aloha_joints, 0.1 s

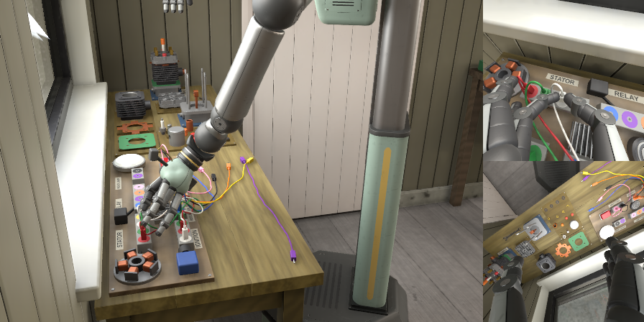R joints 127 -3 -118 79 -68 42 80, 545 39 455, 0 0 -100, 0 100 0, 126, tips 0 -75 145, 23 74 147, 0 74 147, -23 74 147. L joints 60 78 -125 93 14 -44 -149, 444 636 71, 57 49 -66, 63 -77 -3, 5, tips 0 9 143, 23 -77 145, 0 -13 146, -23 -77 145. Torso joints 910. Base. Camera -32 1587 686, 22 -88 -43, -97 -24 -1
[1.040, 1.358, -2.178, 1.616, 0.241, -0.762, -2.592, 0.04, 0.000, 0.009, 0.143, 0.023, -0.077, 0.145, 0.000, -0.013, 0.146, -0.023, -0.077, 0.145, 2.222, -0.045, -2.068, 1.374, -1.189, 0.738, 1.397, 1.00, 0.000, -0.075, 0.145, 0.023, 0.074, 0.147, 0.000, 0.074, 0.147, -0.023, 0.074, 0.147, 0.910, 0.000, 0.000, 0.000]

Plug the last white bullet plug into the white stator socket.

[1.044, 1.366, -2.175, 1.629, 0.240, -0.767, -2.600, 0.00, 0.000, -0.013, 0.131, 0.023, -0.076, 0.145, 0.000, 0.024, 0.123, -0.023, -0.077, 0.145, 2.224, -0.044, -2.067, 1.374, -1.189, 0.739, 1.396, 1.00, 0.000, -0.075, 0.145, 0.023, 0.074, 0.147, 0.000, 0.074, 0.147, -0.023, 0.074, 0.147, 0.909, 0.000, 0.000, 0.000]
